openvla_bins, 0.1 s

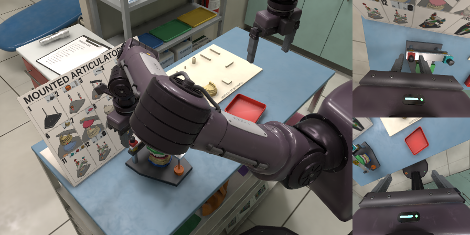R 254 -179 829, -1 70 72, 90 -31 32, 110. L -128 59 864, -2 70 72, 61 -56 56, 40. Base. Camera 791, 1 -70 -72

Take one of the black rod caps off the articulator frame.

128 128 128 128 128 128 255 128 128 128 128 128 128 1 128 128 128
